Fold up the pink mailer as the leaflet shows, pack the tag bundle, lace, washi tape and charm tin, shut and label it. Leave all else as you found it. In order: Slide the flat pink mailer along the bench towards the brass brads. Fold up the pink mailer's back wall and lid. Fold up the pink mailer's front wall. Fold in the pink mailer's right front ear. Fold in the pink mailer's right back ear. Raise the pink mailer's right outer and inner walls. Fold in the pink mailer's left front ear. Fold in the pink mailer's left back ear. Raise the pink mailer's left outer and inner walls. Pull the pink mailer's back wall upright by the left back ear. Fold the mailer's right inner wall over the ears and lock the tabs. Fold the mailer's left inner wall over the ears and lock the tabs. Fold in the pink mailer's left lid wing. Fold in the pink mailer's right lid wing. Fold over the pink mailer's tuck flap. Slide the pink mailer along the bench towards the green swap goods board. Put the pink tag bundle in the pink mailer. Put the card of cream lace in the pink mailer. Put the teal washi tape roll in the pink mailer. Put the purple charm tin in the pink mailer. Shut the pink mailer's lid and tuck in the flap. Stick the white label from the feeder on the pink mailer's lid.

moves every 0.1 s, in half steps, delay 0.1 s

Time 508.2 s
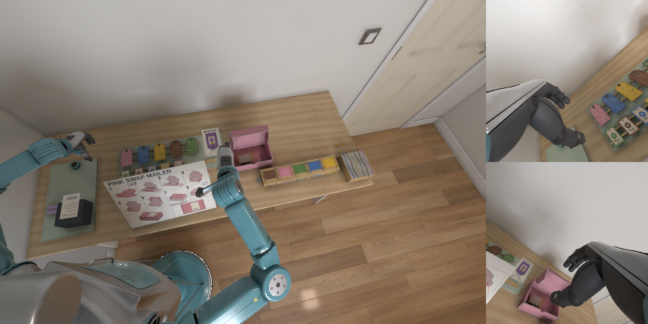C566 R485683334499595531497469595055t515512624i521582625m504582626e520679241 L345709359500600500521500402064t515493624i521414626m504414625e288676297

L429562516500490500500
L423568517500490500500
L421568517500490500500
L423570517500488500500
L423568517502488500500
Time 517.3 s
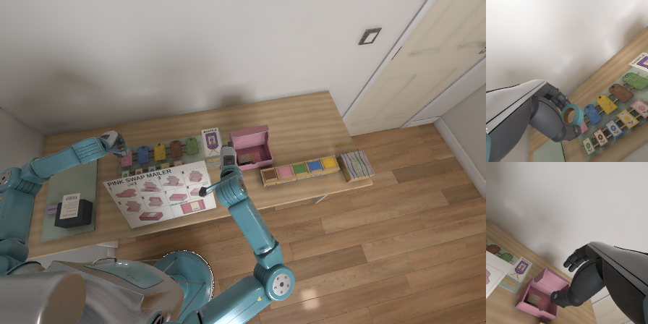C566 R489683335499595531497469595055t515512624i521582625m504582626e523679241 L379708359500600500524500403041t515480624i521424626m504424625e317680313

B518465501
B520459501
B523453500
B526448500
B528445500
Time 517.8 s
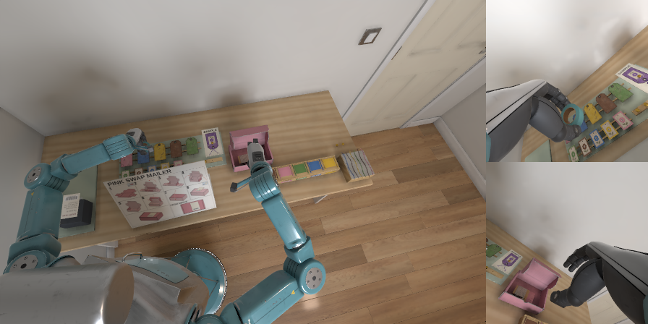C566 R513683338499595531497469595055t515512624i521582625m504582626e545679245 L403708363500600500524500403041t515480624i521424626m504424625e339680316

B529442501
B530439501
B531437501
B531437500
B531438500
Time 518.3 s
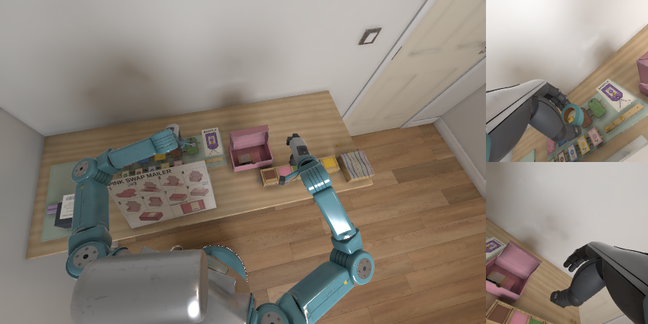C566 R550683344499595531497469595055t515512624i521582625m504582626e581679250 L439708368500600500524500403041t515480624i521424626m504424625e374680321

B531439501
B530441501
B528443500
B526447500
B524452501
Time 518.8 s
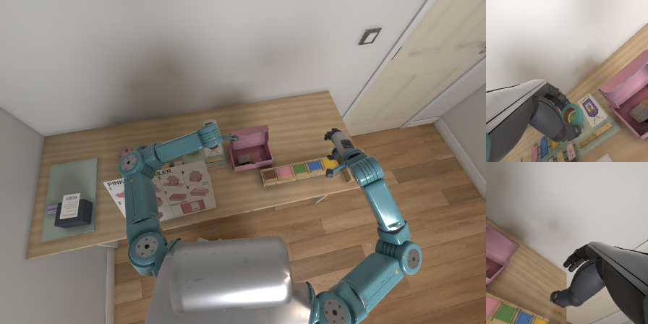C566 R586683349499595531496469595055t515512624i521582625m504582626e617679256 L475708373500600500524500403041t515480624i521424626m504424625e411680326

B522457501
B519463500
B515469500
B512476500
B509483500
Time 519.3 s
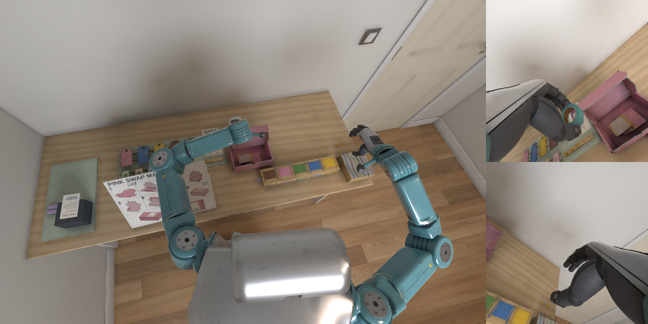C566 R609683353499595531496469595055t515512624i521582625m504582626e642679260 L498708377500600500524500403041t515480624i521424626m504424625e435680330

B505490500
hold
hold
hold
hold
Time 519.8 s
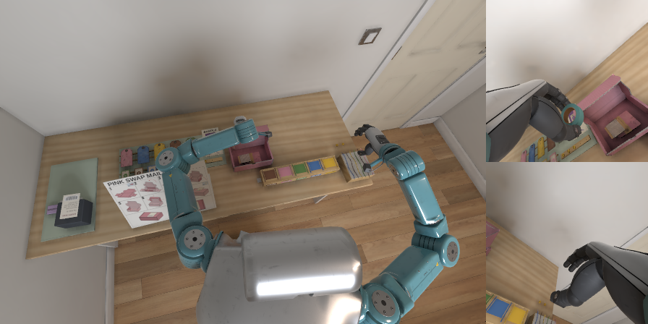C566 R612683353499595531496469595055t515512624i521582625m504582626e647679260 L501708377500600500524500403041t515480624i521424626m504424625e441680331

hold
hold
hold
L512520497
L526544496
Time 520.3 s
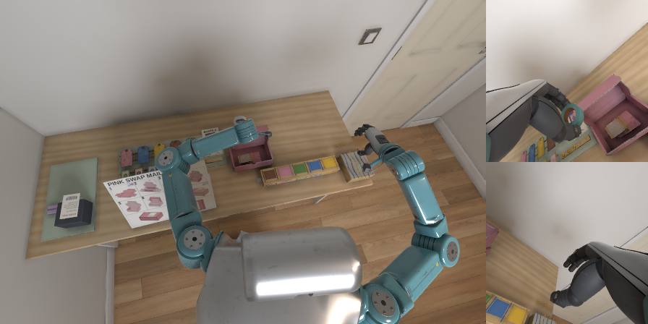C566 R612683353499595531496469595055t515512624i521582625m504582626e647679260 L501708377500600500524500403041t515480624i521424626m504424625e441680331

L541566493
L547578491500502500500
L551584492
L549584493
L548586497500502500500e538534497
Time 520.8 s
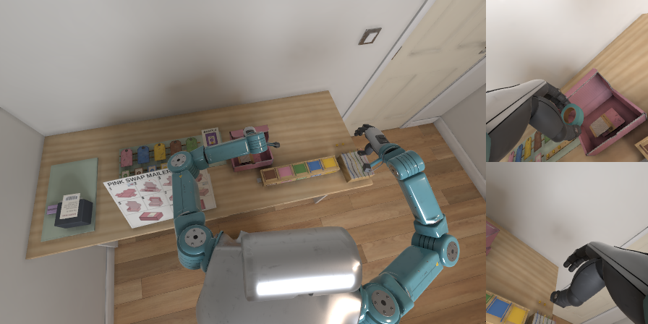C566 R612683353499595531496469595055t515512624i521582625m504582626e647679260 L513727376500600500523500403041t515480624i521424626m504424625e448689331

L544588501
L537588511t501486498i500515497
L531588520
L522588532500502498500
L511586541
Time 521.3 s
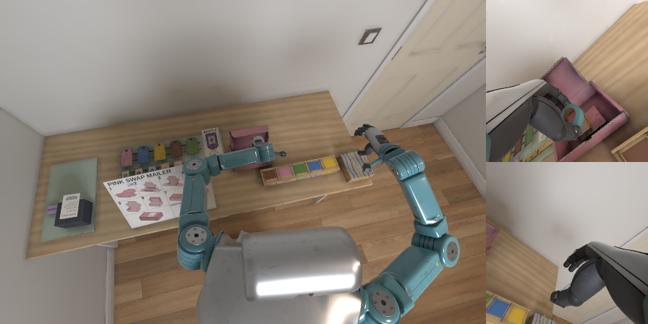C566 R612683353499595531496469595055t515512624i521582625m504582626e647679260 L523750378499600499523499403041t514480624i521425626m504424625e458698329

L503582540e529520492
L500582532e529518492
L498578522
L497574514
L498554506
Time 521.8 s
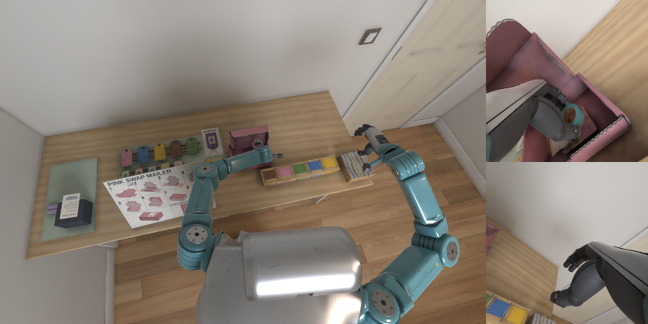C566 R612683353499595531496469595055t515512624i521582625m504582626e647679260 L524772386500600499522499402041t514480624i521425626m504424625e467704326

L500530504
L500516502
L500510500
hold
hold
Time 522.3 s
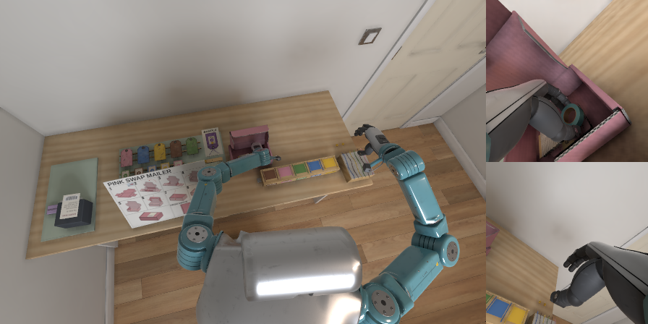C566 R612683353499595531496469595055t515512624i521582625m504582626e647679260 L523779387500600499522499402041t514480624i521425626m504424625e470708324

L500500500
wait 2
L500500502t502493499i500507499
Lt501500500i500501500
L502498502t500501500i500499500m500499500
Lt500501500i500498500m500498500
Lt500502500i500498500m500497500
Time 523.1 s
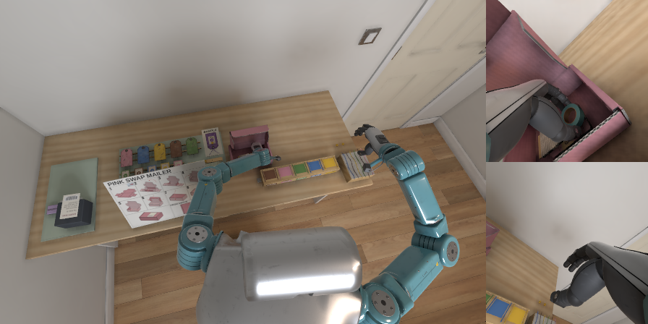C566 R612683353499595531496469595055t515512624i521582625m504582626e647679260 L524779387500600500522500402043t514482625i522423626m504424625e470708324

L500492500t500503500i500497500m500496500
L500456498t500509500i500492500m500491501
L498420494t500513500i500489500m500487501
L485406485t501511500m500491501e451466519
L470412472500498500500m500497500e441466516
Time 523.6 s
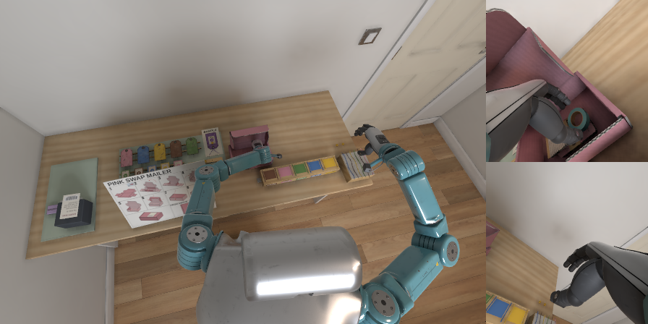C566 R612683353499595531496469595055t515512624i521582625m504582626e647679260 L524770387500600500522500402060t514490625i522415626m504414625e467705326

L453420463500494500500
L441430454
L435434451498494502500
L433438451498494502500
L431438457498494500500
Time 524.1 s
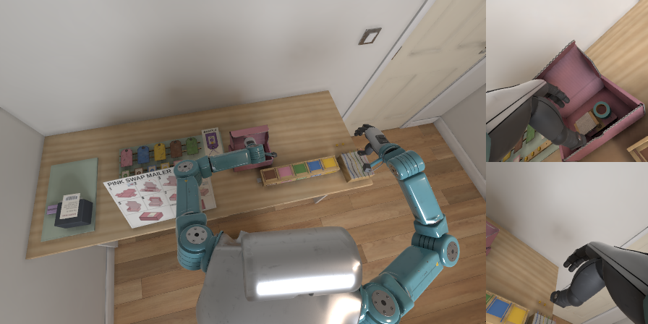C566 R612683353499595531496469595055t515512624i521582625m504582626e647679260 L512749377500600501525500403071t515496625i522411626m504411625e448698327

L427440461498494500500
L422440466498494502500
L418442470498494502500e425458477
L415446478498494500500e424452471
L413448482
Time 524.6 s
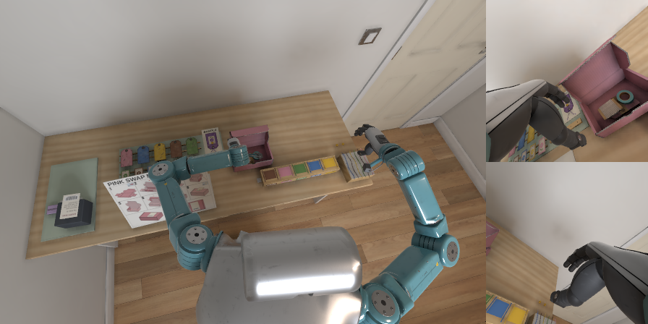C566 R612683353499595531496469595055t515512624i521582625m504582626e647679260 L492733367500600500530500405071t515496625i522411626m504411625e429690322

L411448486500496500500
L409450490500494502500
L408452492
L408452494498496500500
L408452492500496500500
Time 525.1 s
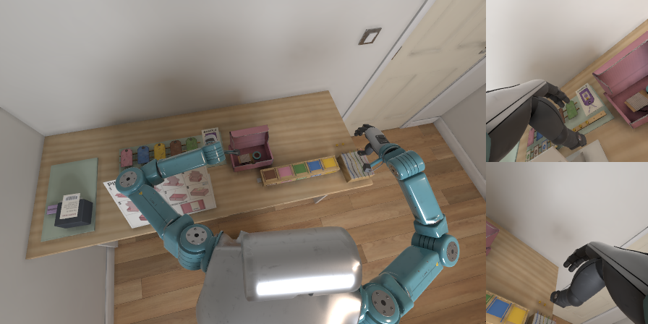C566 R612683353499595531496469595055t515512624i521582625m504582626e647679260 L469720363500600500534500406071t515496625i522411626m504411625e410678309

L410454492500496500500
L424460495500496500500
L442468496
L468482498500498500500
L488494499
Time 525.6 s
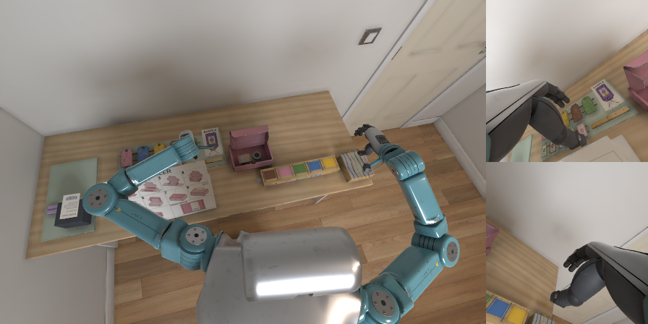C566 R612683353499595531496469595055t515512624i521582625m504582626e647679260 L448709362500600500537500407071t515496625i522411626m504411625e399665293

hold
hold
B499503500
B496510500
B491520500
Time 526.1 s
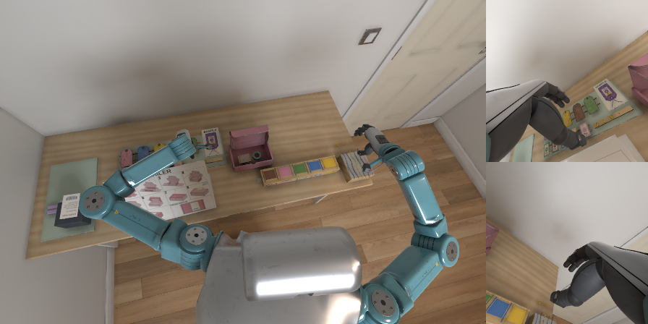C566 R612683353499595531496469595055t515512624i521582625m504582626e647679261 L446708361500600500537500407071t515496625i522411626m504411625e398665292

B486530499
B482540499
B479548499
B476553499
B474557499
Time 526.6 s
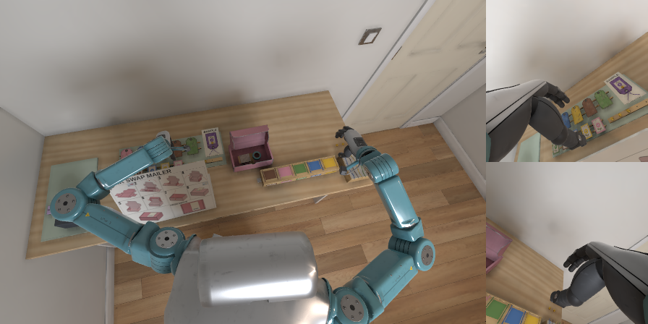C566 R590683351499595531496469595055t515512624i521582625m504582626e628679258 L424708359500600500537500407071t515496625i522411626m504411625e379665290

B473559499
B473560499
B474558499
B476555499
B478549499
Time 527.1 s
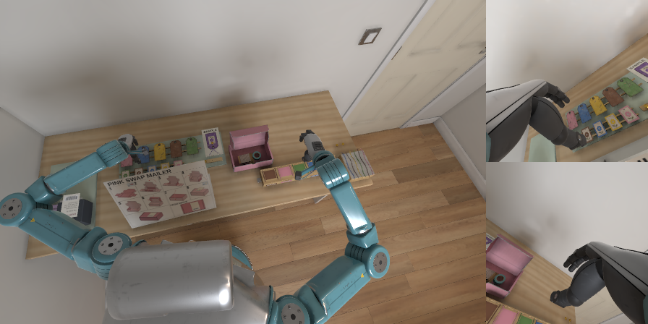C566 R555683347499595531497469595055t515512624i521582625m504582626e593679254 L389708356500600500537500407071t515496625i522411626m504411625e344665287

L502500500 B481542499
B485533499
B490524499
B494514500
hold
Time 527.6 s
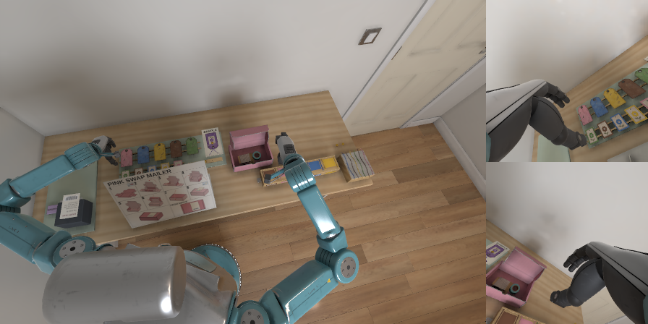C566 R534683344499595531497469595055t515512624i521582625m504582626e570679251 L369708354501600500536500407071t515496625i522411626m504411625e321665285

hold
hold
hold
hold
hold
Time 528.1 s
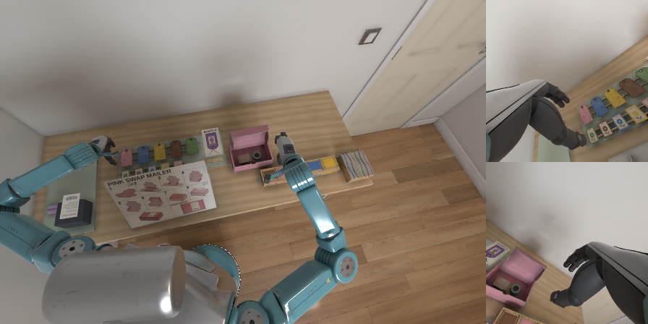C566 R535683344499595531497469595055t515512624i521582625m504582626e569679251 L369708354500600500536500407071t515496625i522411626m504411625e320665285

hold
E501500
E512499
E537497
E570494
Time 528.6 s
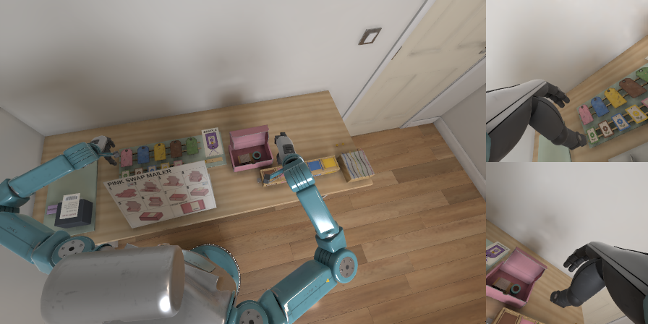C566 R534683344499595531497469595055t515512624i521582625m504582626e569679251 L369708354500600500536500407071t515496625i522411626m504411625e320665285

E602492
E627489
E641488
E643488
E632489
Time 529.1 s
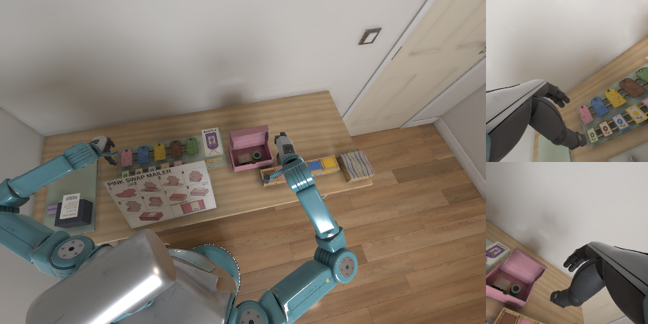C566 R534683344499595531497469595055t515512624i521582625m504582626e569679251 L369708354500600500536500407071t515496625i522411626m504411625e320665285

E609491
E575494
hold
hold
hold
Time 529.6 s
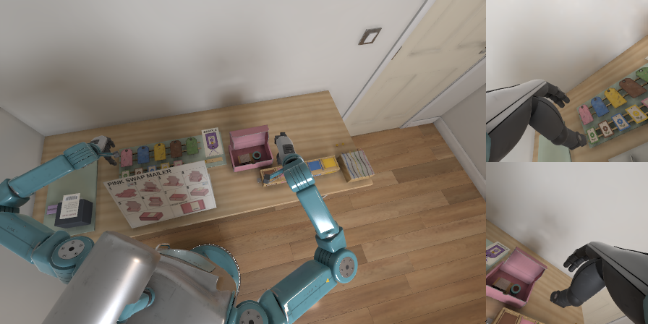C566 R534683344499595531497469595055t515512624i521582625m504582626e569679251 L369708354500600500536500407071t515496625i522411626m504411625e320665285

hold
hold
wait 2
L478510494500490500500t500503500i499497500m500497500
L451522488500480500500
L427532481500472500500t500502500
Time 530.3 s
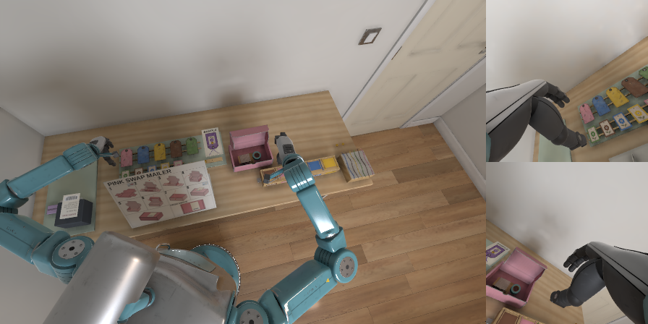C566 R535683344499595531497469595055t515512624i521582625m504582626e569679251 L366710353500600500541500409073t515497625i521409626m504409626e320664284

L412538476500468500500
L405540475500464500500
L406540477500462500500
L407542476500462500500
L407542474500464500500
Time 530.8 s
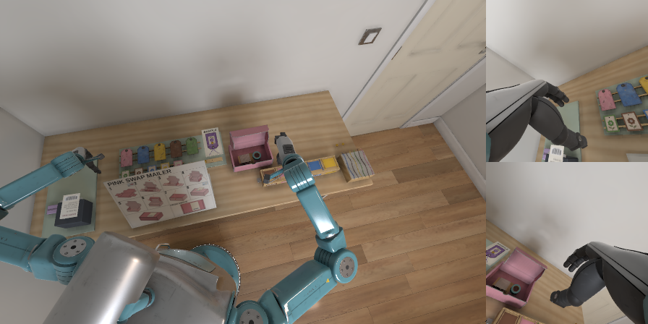C566 R534683344499595531497469595055t515512624i521582625m504582626e569679251 L343720348501600500567500425076t515499625i521408626m504408625e316656272

L406540473500464500500
L407540470499462503500
L409540469499462503500
L412542466500464500500
L412540461500464500500e498498486
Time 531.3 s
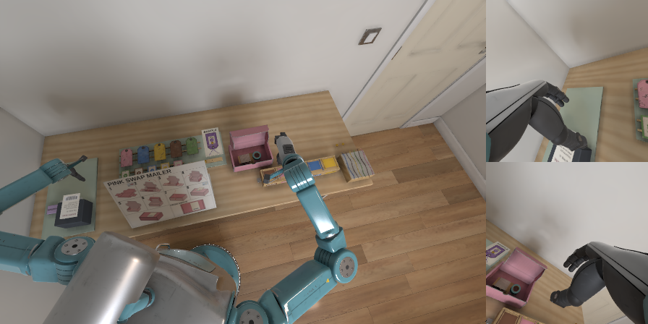C566 R534683344499595531497469595055t515512624i521582625m504582626e569679251 L318731340500600500588500452076t515499625i521408626m504408625e316652266

L412540457501464502500
L414540456501464502500
L415540453500464500500
L414538452500464500500
L414538452500464500500
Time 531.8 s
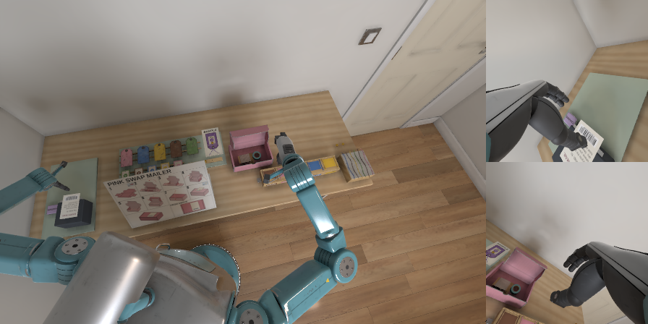C566 R534683344499595531497469595055t515512624i521582625m504582626e569679251 L296741328501600500599499483076t515499625i521408626m504408625e315651264

L416540451498466501500
L416540451498466501500
L420544454501466502500
L428546459501468502500
L454548474501480502500
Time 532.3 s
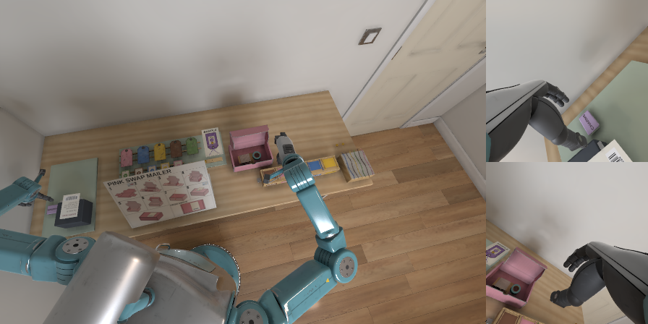C566 R534683344499595531497469595055t515512624i521582625m504582626e569679251 L274752316501600500599499514076t515499625i521408626m504408625e315654267

L480546489
L497530497
L502510499498500501500
hold
hold
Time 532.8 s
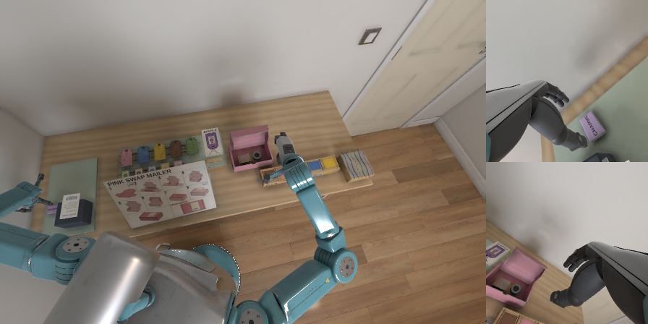C566 R534683344499595531497469595055t515512624i521582625m504582626e569679251 L270760313500600500598500520076t515499625i521408626m504408625e316660272

hold
L499520503500502500500
L500540504
L500556504500504500500
L500560504
L501552502
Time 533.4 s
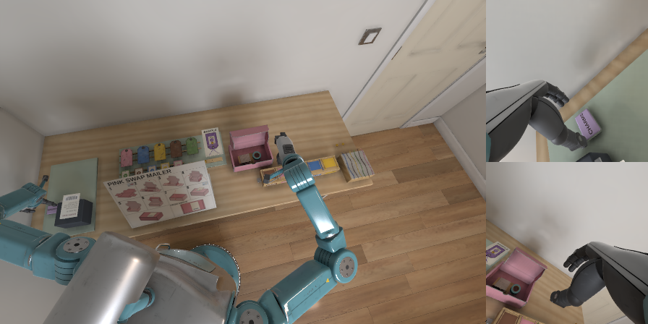C566 R534683344499595531497469595055t515512624i521582625m504582626e569679251 L270767314500600500598500519076t515499625i521408626m504408625e317664275

L502538499
L500520500
hold
hold
hold
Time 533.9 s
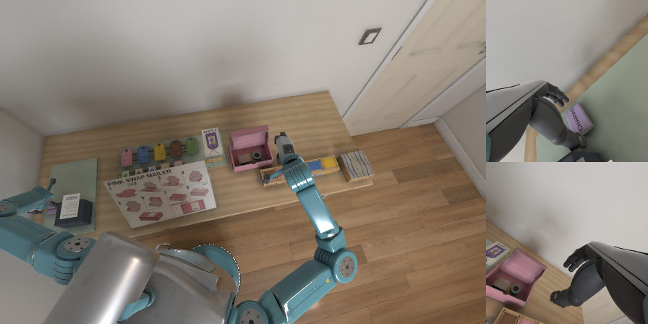C566 R534683344499595531497469595055t515512624i521582625m504582626e569679251 L270776314500600500598500518076t515499625i521408626m504408625e318671280

L501514502500502500500
L504526505
L503528503
L501520502
L500512500
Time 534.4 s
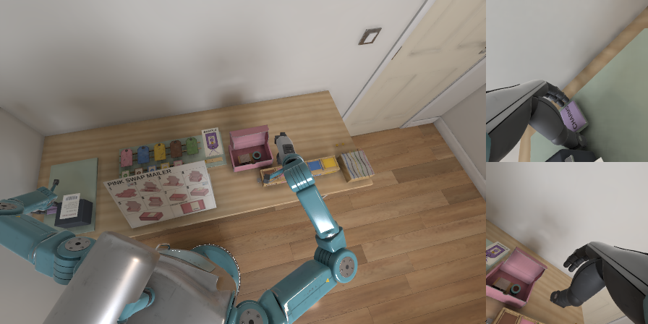C566 R534683344499595531497469595055t515512624i521582625m504582626e569679251 L270780315500600500599500517076t515499625i521408626m504408625e319674282

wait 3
Lm500499500
Lt500496500i500502500m500505500
hold
hold
Lt500496500i500502500m500505500
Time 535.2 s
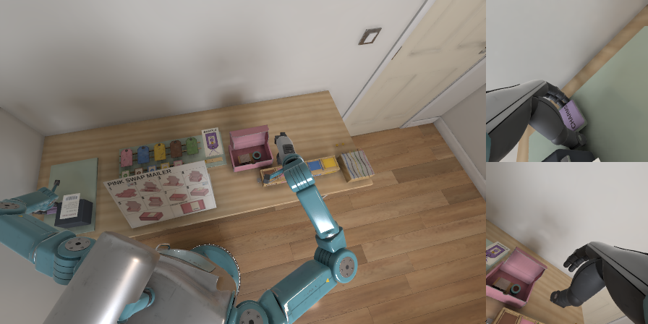C566 R534683344499595531497469595055t515512624i521582625m504582626e569679251 L270781314500600500599500517070t515496625i521409626m504411625e320675283

Lt500496500i500502500m500505500
Li500502500m500505500
Lt500496500i500503500m500505500
Lm500505500
Lt500497500m500505500
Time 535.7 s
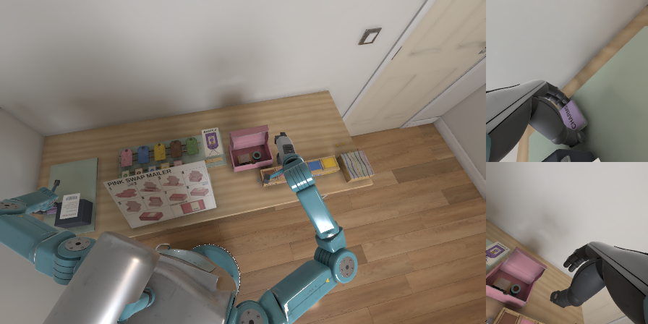C566 R534683344499595531497469595055t515512624i521582625m504582626e569679251 L270781315500600500599500517062t515491625i521413626m504416625e320675283

Lt500496500i501503500m500505500
Lt500501500m500500499
hold
Li500503500
hold
Lm500500501
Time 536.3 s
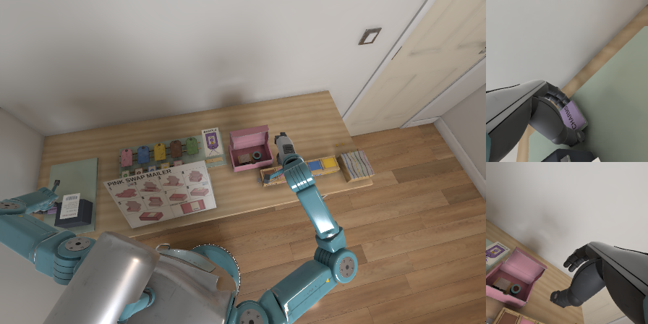C566 R534683344499595531497469595055t515512624i521582625m504582626e569679251 L270781315500600500599500517060t515491625i521416626m504417625e320675283

Li500504500
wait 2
Li500500499
Lt500493500i500503500m500503500
Lt500487499i499507499m500505499
Lt501483498i499510499m500506499
Lt501486499m500506499
Lt501484498i500512499m500507499
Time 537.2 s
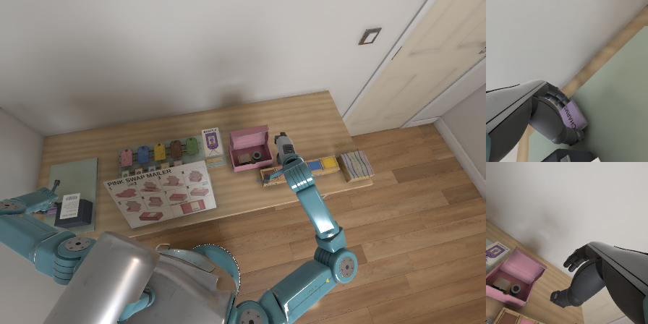C566 R534683344499595531497469595055t515512624i521582625m504582626e569679251 L270781315500600500599500517056t515489624i521418625m504418625e320675283

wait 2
L500496500
L500490500
L500472500
L500450500
L500452500
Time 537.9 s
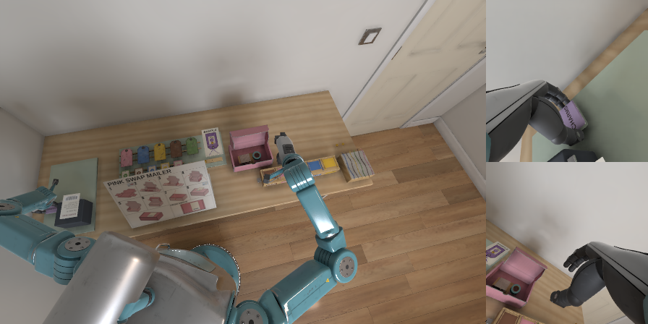C566 R534683344499595531497469595055t515512624i521582625m504582626e569679251 L270777315500600500599500517055t515489624i521419625m504419625e319673281

L500474500
hold
L500500500
hold
hold
hold
